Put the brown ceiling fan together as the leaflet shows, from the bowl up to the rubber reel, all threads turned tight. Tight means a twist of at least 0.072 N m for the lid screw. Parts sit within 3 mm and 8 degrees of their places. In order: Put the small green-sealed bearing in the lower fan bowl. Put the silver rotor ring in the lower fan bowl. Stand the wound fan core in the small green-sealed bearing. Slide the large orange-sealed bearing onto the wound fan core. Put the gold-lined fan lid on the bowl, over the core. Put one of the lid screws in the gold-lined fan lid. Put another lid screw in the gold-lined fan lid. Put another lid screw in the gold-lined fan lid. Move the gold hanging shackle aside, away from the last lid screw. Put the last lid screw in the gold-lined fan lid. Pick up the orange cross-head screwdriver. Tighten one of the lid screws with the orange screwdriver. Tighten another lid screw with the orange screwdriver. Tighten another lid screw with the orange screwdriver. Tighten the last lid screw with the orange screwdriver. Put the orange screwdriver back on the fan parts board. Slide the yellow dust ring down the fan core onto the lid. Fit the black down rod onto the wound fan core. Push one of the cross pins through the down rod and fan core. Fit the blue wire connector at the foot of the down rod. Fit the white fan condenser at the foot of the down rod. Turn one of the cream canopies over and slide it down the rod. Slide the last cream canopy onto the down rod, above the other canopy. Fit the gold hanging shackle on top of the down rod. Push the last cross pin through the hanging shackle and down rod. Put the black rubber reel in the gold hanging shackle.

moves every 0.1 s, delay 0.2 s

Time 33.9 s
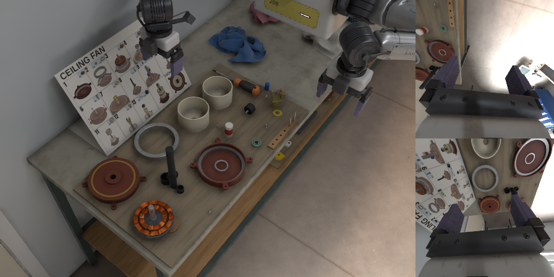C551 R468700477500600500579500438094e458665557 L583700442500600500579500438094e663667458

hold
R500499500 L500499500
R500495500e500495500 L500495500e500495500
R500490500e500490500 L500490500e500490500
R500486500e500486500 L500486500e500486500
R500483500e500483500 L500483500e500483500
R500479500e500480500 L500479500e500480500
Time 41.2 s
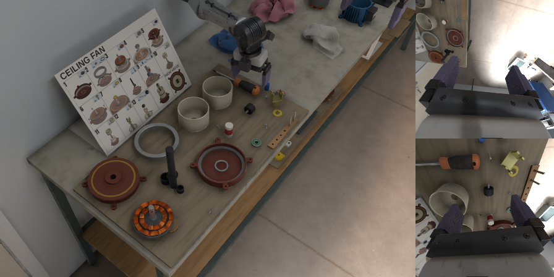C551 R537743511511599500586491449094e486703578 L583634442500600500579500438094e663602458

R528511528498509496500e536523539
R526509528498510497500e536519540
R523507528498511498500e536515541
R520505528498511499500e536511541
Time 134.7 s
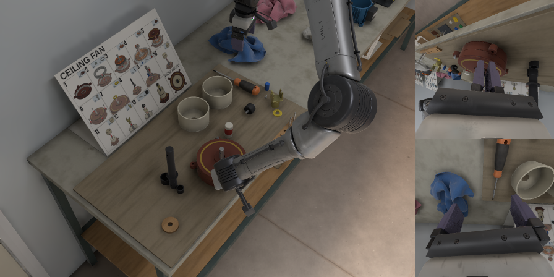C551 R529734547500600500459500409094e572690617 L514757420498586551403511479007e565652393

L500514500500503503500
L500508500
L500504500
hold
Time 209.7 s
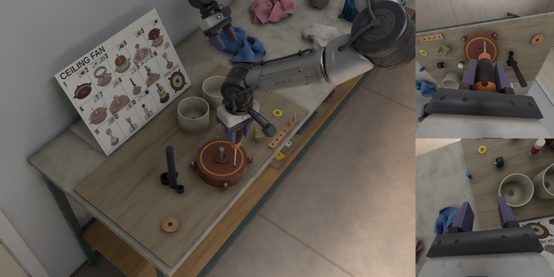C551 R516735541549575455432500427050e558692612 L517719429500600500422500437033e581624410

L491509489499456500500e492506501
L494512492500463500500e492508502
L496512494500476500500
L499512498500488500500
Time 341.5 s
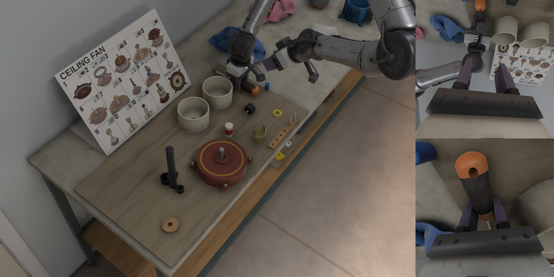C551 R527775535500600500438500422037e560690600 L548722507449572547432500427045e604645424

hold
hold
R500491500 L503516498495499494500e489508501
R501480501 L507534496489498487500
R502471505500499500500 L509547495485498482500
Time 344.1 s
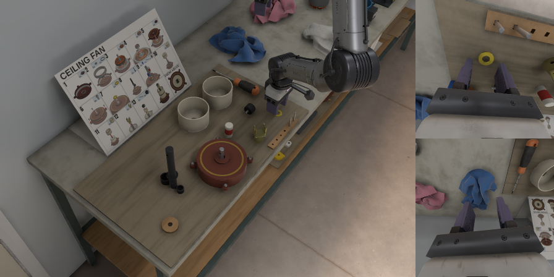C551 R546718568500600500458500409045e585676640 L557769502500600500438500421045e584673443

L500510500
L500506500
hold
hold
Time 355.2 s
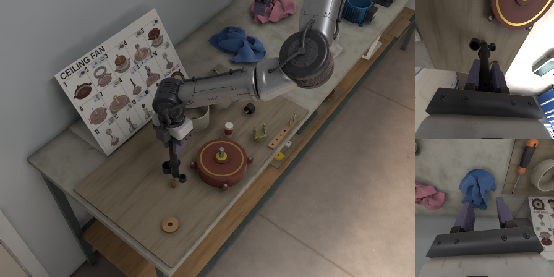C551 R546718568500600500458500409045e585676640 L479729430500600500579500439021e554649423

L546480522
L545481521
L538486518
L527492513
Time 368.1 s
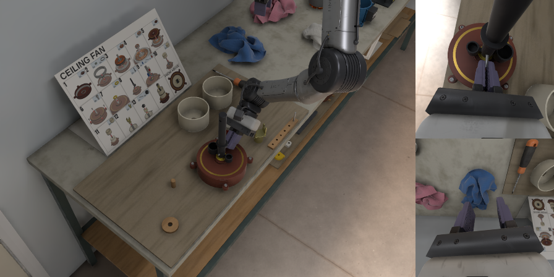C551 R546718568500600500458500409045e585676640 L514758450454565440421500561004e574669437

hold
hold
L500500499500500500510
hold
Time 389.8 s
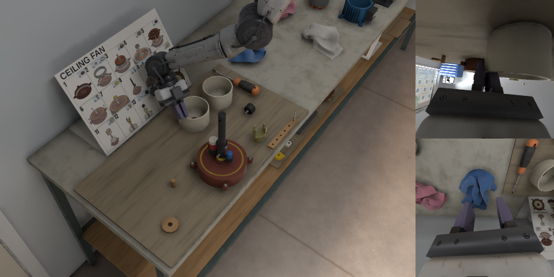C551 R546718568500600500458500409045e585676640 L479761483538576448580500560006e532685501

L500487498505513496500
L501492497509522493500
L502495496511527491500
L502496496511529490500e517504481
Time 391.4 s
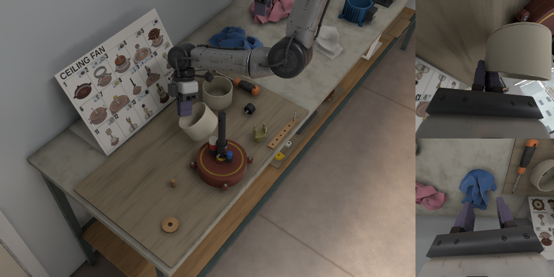C551 R546718568500600500458500409045e585676640 L481752478498588453544459420006e554688472

L500503496499532492500
L501503496498533492500e500490476
L501503497496533493500e499489477
L501503496494532493500
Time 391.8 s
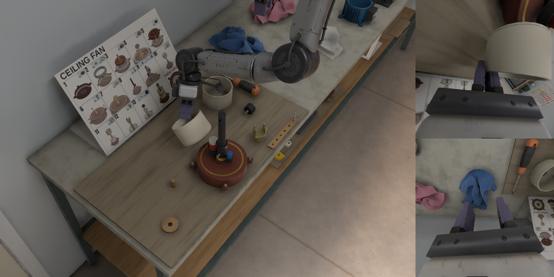C551 R546718568500600500458500409045e585676640 L481754476486588455495454411006e556684463

L502503496493531493500
L501502496492531494500
L501502496492532494500
L501503497491532494500
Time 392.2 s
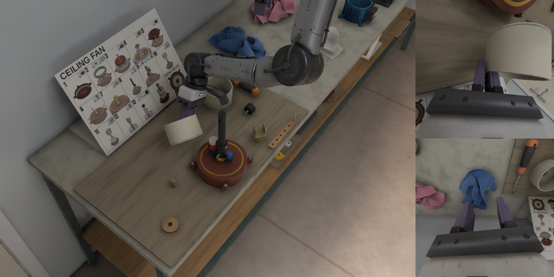C551 R546718568500600500458500409045e585676640 L482755474473586457450450430005e556680454

L501503497490531494500
L501503497489530494500
L501502496487530495500
L501502496485530496500e493490489
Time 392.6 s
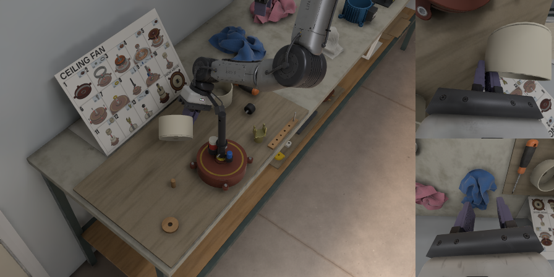C551 R546718568500600500458500409045e585676640 L482756473462584461422448464005e555676448

L502502497485529496500
L501502496485529495500
L501503496484529495500
L501503496483528496500
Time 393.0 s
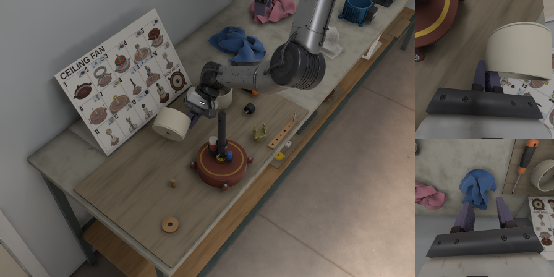C551 R546718568500600500458500409045e585676640 L483757471449578463414454521005e552672443

L502502496481527497500
L502502496480526497500
L501502497479526498500
L501502497480525498500
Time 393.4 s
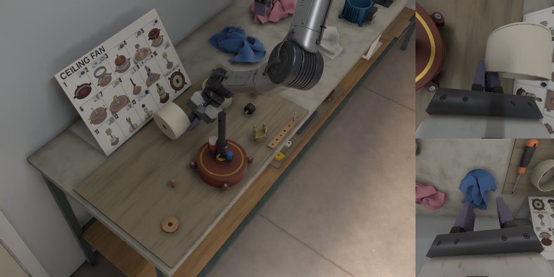C551 R546718568500600500458500409045e585676640 L484759470439572467430472566005e550669440

L501504498483521498500e492496499
L501506498487516498500e492498501
L500508499493509499500
L501509500
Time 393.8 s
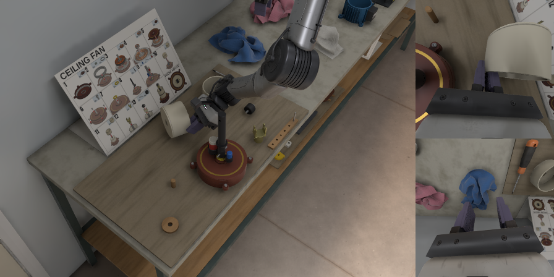C551 R546718568500600500458500409045e585676640 L484760469430565470458496591005e547667440

L501508500
L500506501500500500500
L499504500
hold
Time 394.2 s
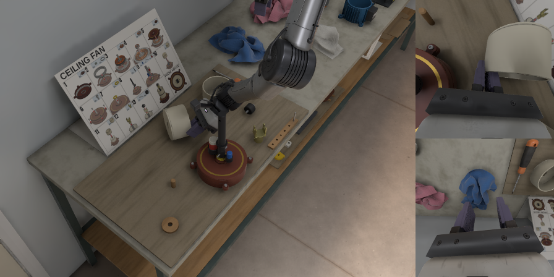C551 R546718568500600500458500409045e585676640 L484764468429564471463500593005e546668442

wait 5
L500500500500500500514
hold
hold
hold
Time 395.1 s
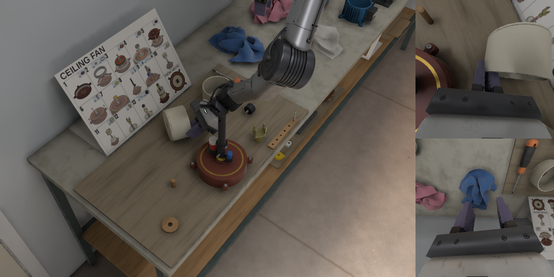C551 R546718568500600500458500409045e585676640 L484765468429565471463500593005e546669443

hold
hold
hold
hold
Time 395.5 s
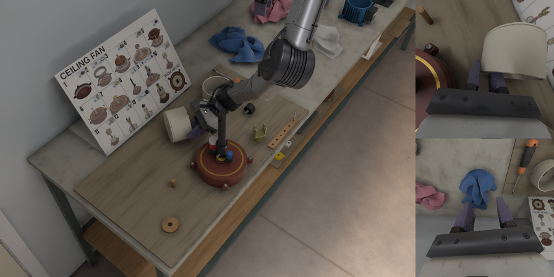C551 R546718568500600500458500409045e585676640 L484765469429565471463500593019e546669443

hold
hold
L507499502
L514497505
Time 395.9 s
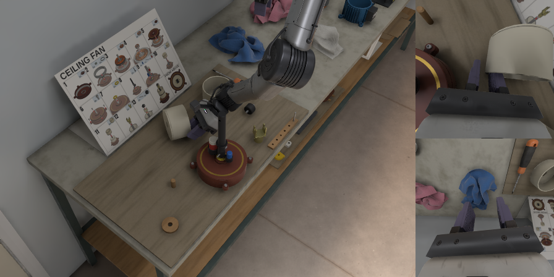C551 R546718568500600500458500409045e585676640 L484765469429565471463500593019e546669443

L517491506
L514483506
L507474504502499500500
L501469501505496499500
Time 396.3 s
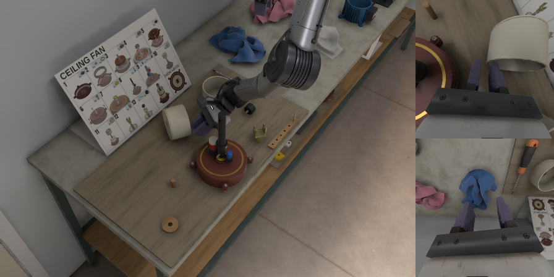C551 R546718568500600500458500409045e585676640 L490762471429565471463500593019e549668441

L496474500512490497500
L494481502519484494540e498485487
L493485503523480493540e496487490
L492487503523477492540
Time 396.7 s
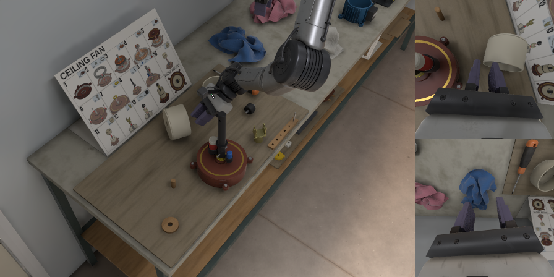C551 R546718568500600500458500409045e585676640 L490750471435571473452489587019e552662433

L493488503522476491540
L492488504521475491540
L490491504519474490540
L489495504517474490539
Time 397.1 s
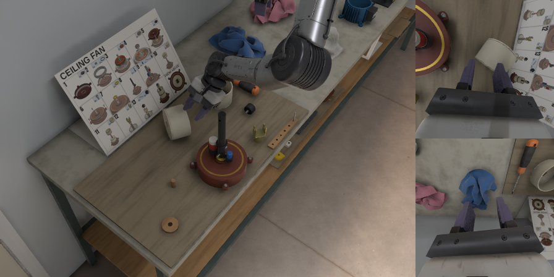C551 R546718568500600500458500409045e585676640 L487745473451584479427473563037e550657430

L487499505515473489500
L486501505514472488500
L485500506513471488500
L486500505511472487500
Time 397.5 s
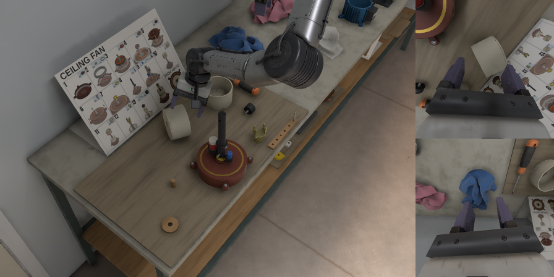C551 R546718568500600500458500409045e585676640 L482742475474596489404476514078e546657431

L487502505508474487500
L489503504506478489500
L494507503504486494500
L498510500501494498500
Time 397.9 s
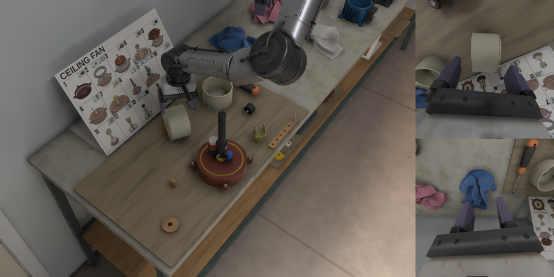C551 R546718568500600500458500409045e585676640 L476743477494600497403493475085e539660436

L500510500500499499500
L499506500
L500503500
hold
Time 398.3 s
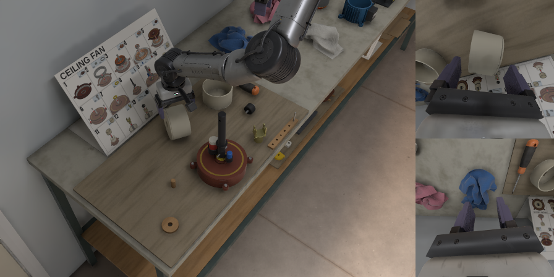C551 R546718568500600500458500409045e585676640 L474747477500600500407500463085e536662440

hold
hold
hold
L499504502500501500494e496499502
L498509504500502501500
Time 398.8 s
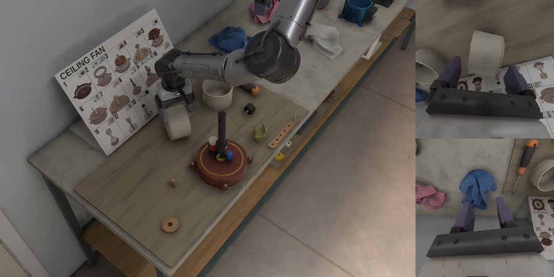C551 R546718568500600500458500409045e585676640 L475747477500600500407500463085e536662440

L498514504
L500517502
L500512501
L500506500
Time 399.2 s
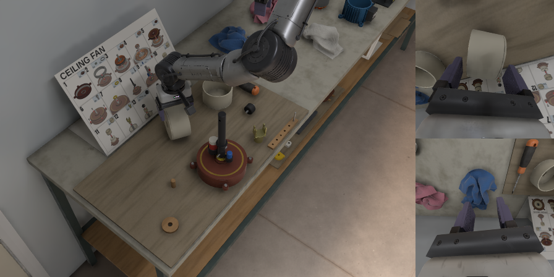C551 R546718568500600500458500409045e585676640 L474752479500600500406500465079e535663442

hold
hold
L500500500500500500460
L500500500500500500460
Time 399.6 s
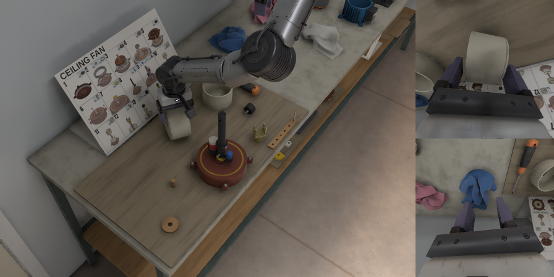C551 R546718568500600500458500409045e585676640 L474754479499600500406499465079e535665444

L500500500500500500460
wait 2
L500500500500500500460
L500500500500500500490
L500500500500500500490
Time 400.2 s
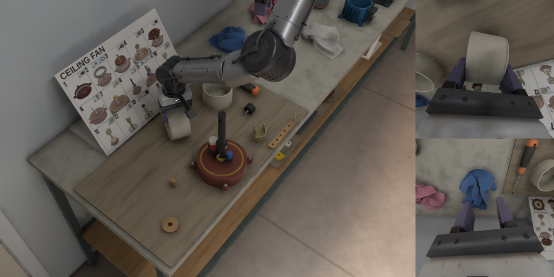C551 R546718568500600500458500409045e585676640 L474754479500600500406499465063e535665444

L500500500500500500490
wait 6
L501490499500500501500
L504479497498500504500
L510469489495500512500
L518462484492500520500
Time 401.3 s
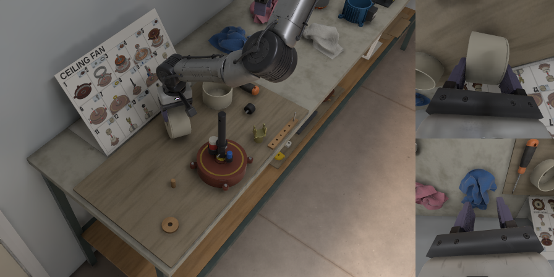C551 R546718568500600500458500409045e585676640 L474751478498600499406498465063e535664443

L524458481490500525500
L524456480490500527500
L524455480490499527500
L525455479490499528500
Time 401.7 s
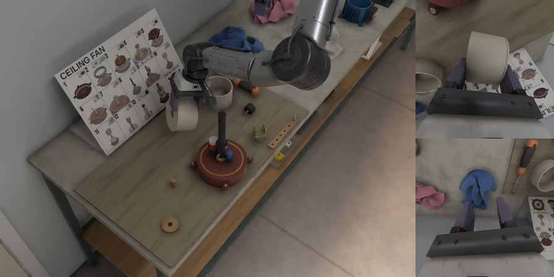C551 R546718568500600500458500409045e585676640 L483734471467594486412465467063e550658430

L525454480489500528500
L526454480489500528500
L527457479489499528500
L529463477489499529500e534476491
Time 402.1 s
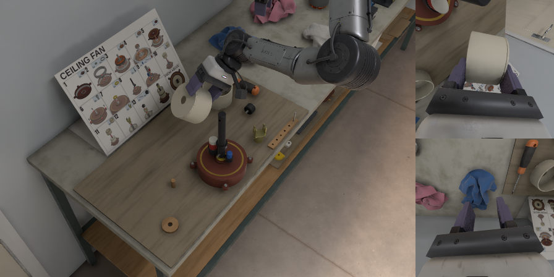C551 R546718568500600500458500409045e585676640 L494714463433569473435428475063e572649421

L534479475489500529500
L538496474489500527500
L535509479491500522500
L527517484493500517500
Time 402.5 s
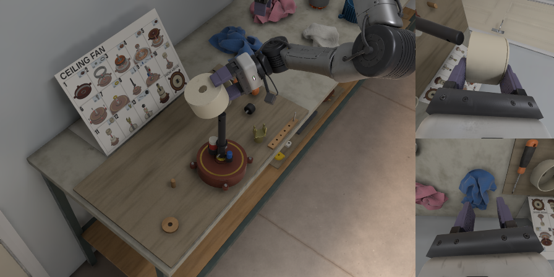C551 R546718568500600500458500409045e585676640 L508701452412530464472405488063e588639417

L514523491496500509500
L505525497499500503500
L500523500
L500519500
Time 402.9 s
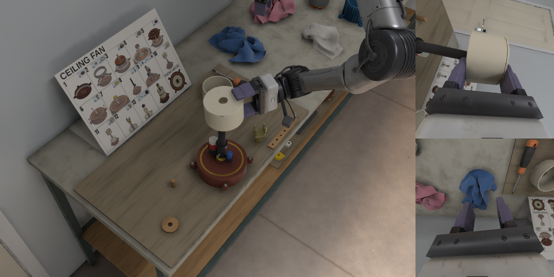C551 R546718568500600500458500409045e585676640 L517708447408509463492400497063e593643420

L500514500
L500510500
L500505500
hold
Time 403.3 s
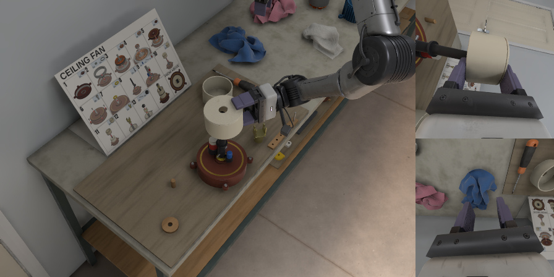C551 R546718568500600500458500409045e585676640 L517716446408508463493400497063e592649423

L500500499
hold
L500500500
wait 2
L499503501
L498507502
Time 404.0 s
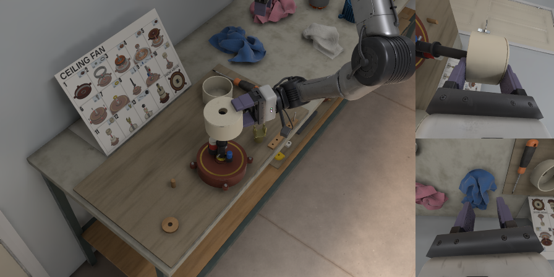C551 R546718568500600500458500409045e585676640 L517717446408508463492400497063e591650423

L498509502
L499510501e494507503
L500516500
L500522499
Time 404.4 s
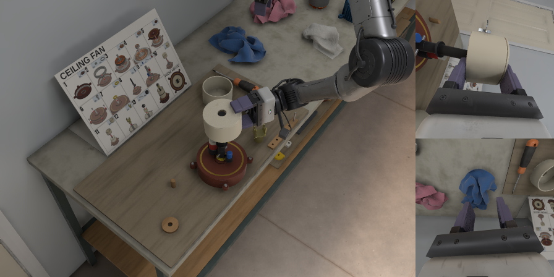C551 R546718568500600500458500409045e585676640 L517721447408508463492400496063e591652425

L501527500
L501529500
L501529500
L501529500
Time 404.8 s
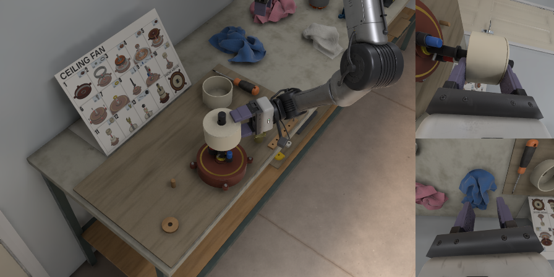C551 R546718568500600500458500409045e585676640 L517731447408508463493400497063e588658428

L501529499501500501500
L501527500
L500522500
L500516500
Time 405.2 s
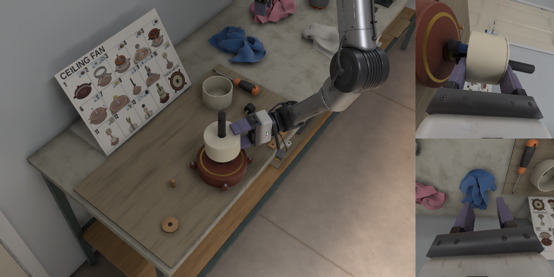C551 R546718568500600500458500409045e585676640 L517744447407507463494400496063e586666436

L500509499
hold
L500501500
hold
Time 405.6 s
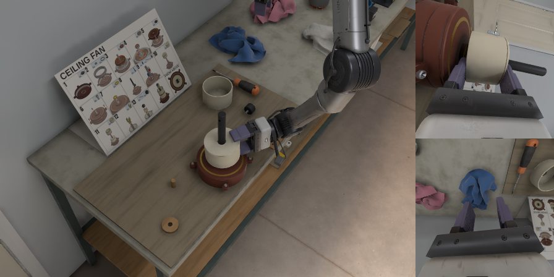C551 R546718568500600500458500409045e585676640 L517750447407507463494400496063e584671441

hold
hold
L500499500500500500510
L500499500500500500507
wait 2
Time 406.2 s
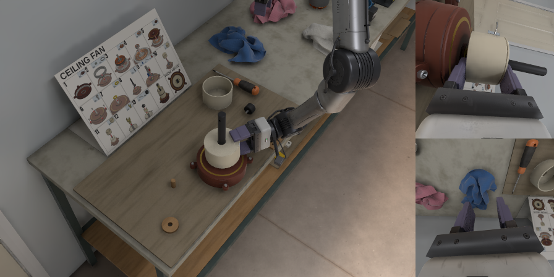C551 R546718568500600500458500409045e585676640 L517750447407508463493400496063e584672441

hold
hold
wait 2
L505500502
L510500504
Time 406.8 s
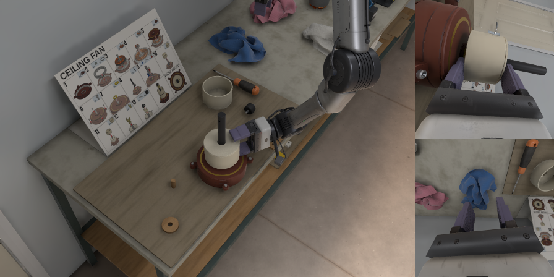C551 R546718568500600500458500409045e585676640 L517750447407508463493400496070e584671441

L514499505
L515497507
L513493509497500498500
L508488512494500494500e505491490
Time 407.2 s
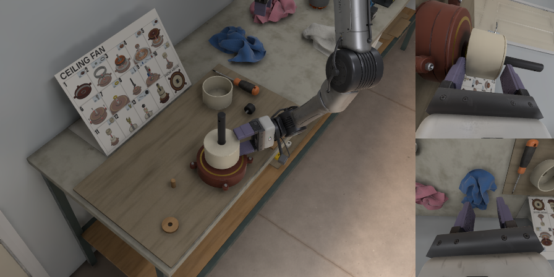C551 R546718568500600500458500409045e585676640 L520750448407508463493400496070e586671441

L501484520488500486500e503488487
L494483529481501480461
L490490536479503477500
L489499539478504475500
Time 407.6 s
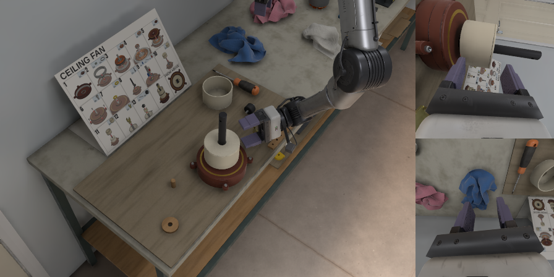C551 R546718568500600500458500409045e585676640 L525746453408512462486401503070e588667437

L489505541478506475500
L489507543479507475500e485516515
L490507542480508474500
L489507542480510474500
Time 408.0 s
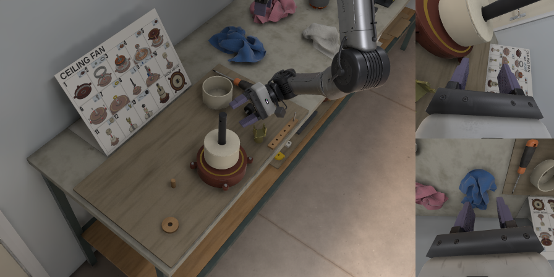C551 R546718568500600500458500409045e585676640 L520743471416534459450422538053e587670439

L490507542481511474500
L490507541482512474500
L490506539483512475500e473516523
L492507535486512477500
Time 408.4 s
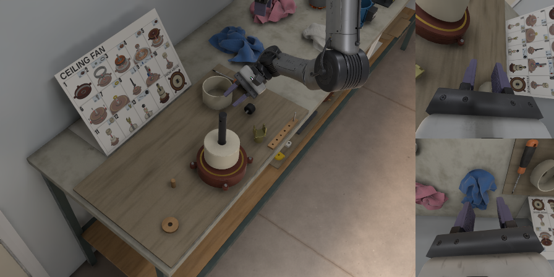C551 R546718568500600500458500409045e585676640 L515746490427553457434461564031e579677448

L494509524491508484500
L497511512495504492500
L500510504498502497500
L501508501
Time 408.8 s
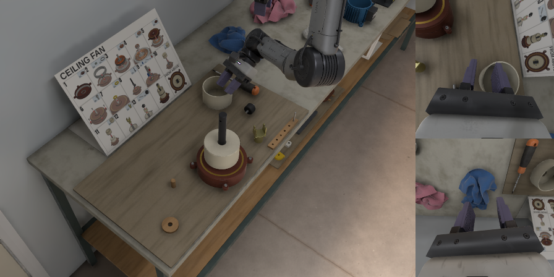C551 R546718568500600500458500409045e585676640 L512750504440566455439497579031e569683457

L501505500
L500502500
hold
hold
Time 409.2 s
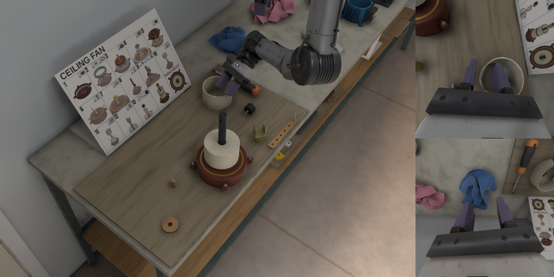C551 R546718568500600500458500409045e585676640 L512753506441567455440500580031e568685460

hold
L500507501500500500494
L500513501
L500516501
L500515500
